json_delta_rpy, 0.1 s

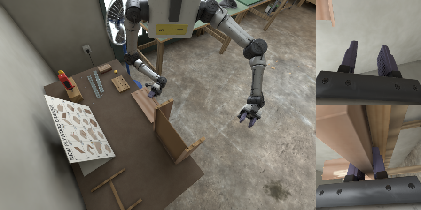R 363 -153 791, 80 -60 -1, -1 0 -100, 18. L 696 372 980, 76 -65 0, 65 76 0, 40. Base. Camera 1002 -194 1700, -53 9 -85, 8 100 5

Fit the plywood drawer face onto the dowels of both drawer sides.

{"right": {"position": {"x": 0.3, "y": 0.1, "z": 9.5}, "grip": 0.00}, "left": {"position": {"x": -0.2, "y": -0.1, "z": 10.0}}}
